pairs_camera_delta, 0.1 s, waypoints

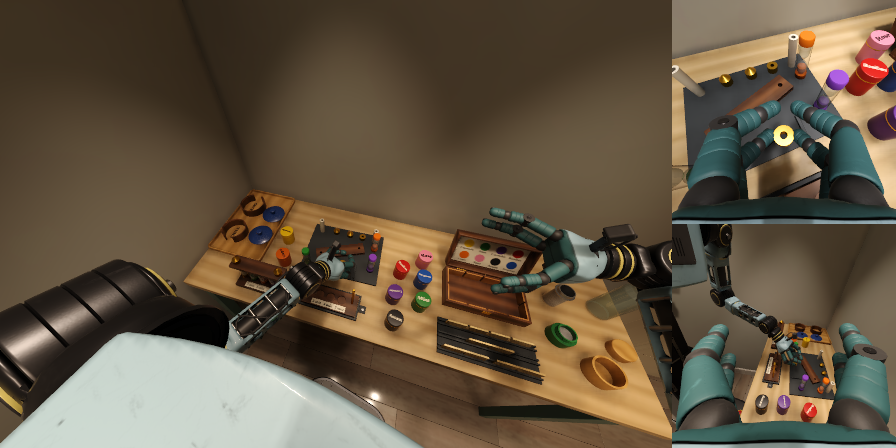R 284 44 400, -97 -9 23, 20 -84 50, 112, tips 19 -66 131, 19 66 131, -19 66 131, -19 -66 131. L 26 116 749, 48 -9 87, 79 48 -38, 9, tips 19 14 130, 19 -11 129, -19 -17 131, -19 17 131. Base. Camera 748, 0 -63 -78

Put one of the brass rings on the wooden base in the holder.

R: position x=-1 y=+0 z=+0 rotation rx=+0.0 ry=+0.1 rz=+0.0 | L: position x=+24 y=+10 z=-75 rotation rx=+0.0 ry=+8.7 rz=+10.1 grip=-1 thumb thumb_x=+0 thumb_y=+0 thumb_z=+0 index index_x=+0 index_y=+0 index_z=+0 middle middle_x=+0 middle_y=+7 middle_z=-1 ring ring_x=+0 ring_y=-7 ring_z=-1
